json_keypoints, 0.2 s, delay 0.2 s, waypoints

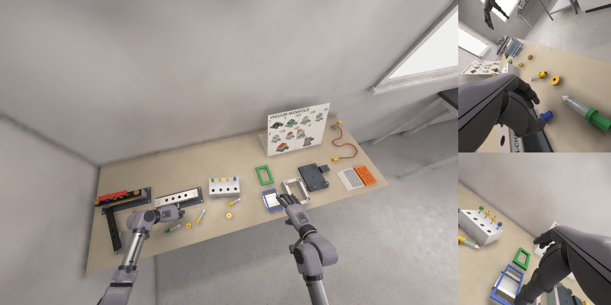R 325 -255 208, 33 9 -94, 91 25 34, 96, tips 15 -12 123, 26 105 124, 5 106 125, -16 106 122, -40 102 103. L 320 294 53, 23 3 -97, -13 99 0, 29, tips 15 -25 124, 22 -69 125, 5 -69 125, -11 -40 66, -27 -37 59. Base. Head 0 62. Camera 224 0 968, 47 0 -88, 0 -100 0
{"right": {"points": [284.8, -265.8, 321.0, 271.9, -269.5, 188.4, 377.1, -241.1, 228.1], "thumb": [15.0, -12.1, 123.1], "index": [25.9, 105.4, 124.4], "middle": [5.0, 106.3, 125.3], "ring": [-16.1, 106.2, 121.7], "little": [-39.7, 102.0, 103.2]}, "left": {"points": [292.8, 290.8, 169.5, 316.7, 318.3, 52.5, 323.2, 269.7, 52.7], "thumb": [15.2, -24.9, 124.3], "index": [22.4, -68.9, 125.2], "middle": [5.0, -68.8, 124.9], "ring": [-11.3, -40.1, 66.5], "little": [-27.0, -37.3, 59.3]}, "base": [0.0, 0.0, 0.000], "head": [-0.001, 1.081]}

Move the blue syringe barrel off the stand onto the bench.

{"right": {"points": [283.9, -265.8, 320.3, 271.3, -269.5, 187.7, 376.4, -241.0, 227.6]}, "left": {"points": [295.0, 292.1, 134.9, 319.9, 317.5, 18.1, 325.8, 273.3, 18.3], "thumb": [15.2, -26.9, 124.3], "index": [22.5, -68.6, 125.2], "middle": [5.0, -68.5, 125.0], "ring": [-11.4, -40.2, 66.1], "little": [-27.0, -37.5, 59.6]}, "base": [0.1, 0.1, 0.000]}
